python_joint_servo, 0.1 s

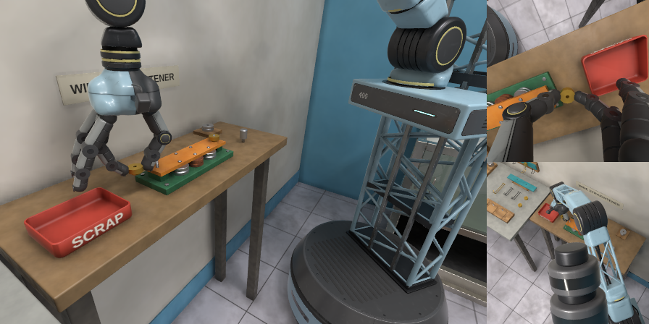R joints -3 46 4 84 -4 48 -7, 831 86 75, 3 1 -100, 96 27 3, 22, tips 0 -25 175, 30 96 176, 0 21 177, -30 94 176. Torso joints 484. Camera 785 585 307, -31 -85 -43, -95 32 4
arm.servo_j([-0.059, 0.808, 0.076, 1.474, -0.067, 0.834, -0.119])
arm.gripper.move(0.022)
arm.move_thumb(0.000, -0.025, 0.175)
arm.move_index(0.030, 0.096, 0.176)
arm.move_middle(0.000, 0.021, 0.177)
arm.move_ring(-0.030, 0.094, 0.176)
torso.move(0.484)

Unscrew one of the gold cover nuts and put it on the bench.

arm.servo_j([-0.135, 0.829, -0.037, 1.473, 0.026, 0.809, 0.239])
arm.gripper.move(0.007)
arm.move_thumb(0.000, -0.012, 0.171)
arm.move_middle(0.000, 0.003, 0.171)
